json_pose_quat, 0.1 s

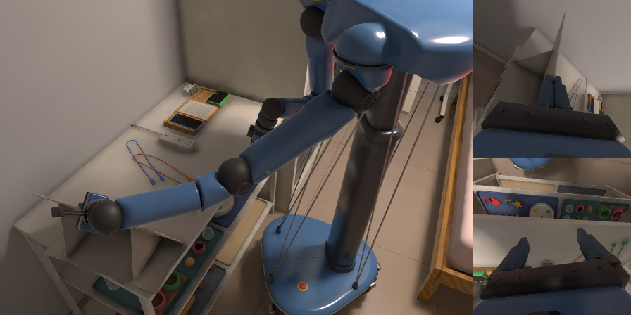R 301 -101 93, 30 -8 -95, 26 97 0, 94. L 805 299 259, 55 -61 -57, -28 -77 57, 7. Base. Camera 410 1002 1054, -3 -74 -67, -100 5 -1
{"right": {"position": [0.301, -0.101, 0.093], "rotation": [0.155, 0.128, 0.979, -0.021], "gripper": 0.094}, "left": {"position": [0.805, 0.299, 0.259], "rotation": [0.335, 0.884, -0.034, 0.324], "gripper": 0.007}, "base": [0.000, 0.000, 0.000]}

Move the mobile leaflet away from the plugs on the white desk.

{"left": {"position": [0.804, 0.298, 0.259], "rotation": [0.336, 0.884, -0.033, 0.322], "gripper": 0.000}}
